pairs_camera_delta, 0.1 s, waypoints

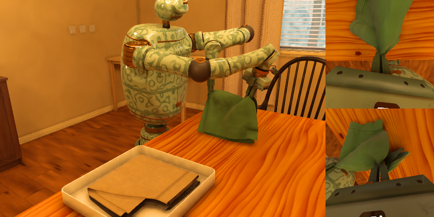R 381 -48 1259, -19 80 56, 60 55 -58, 6. L 241 -98 1423, 3 94 33, -79 23 -57, 3. Base. Camera 1332, -3 -95 -32

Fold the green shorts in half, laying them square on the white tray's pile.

R: position x=-1 y=-10 z=-4 rotation rx=+0.1 ry=-0.4 rz=+0.0 grip=-1 | L: position x=-1 y=-8 z=-2 rotation rx=-0.4 ry=-0.4 rz=-0.1 grip=+1 | base forward=+0 left=+0 turn_left=+0.0
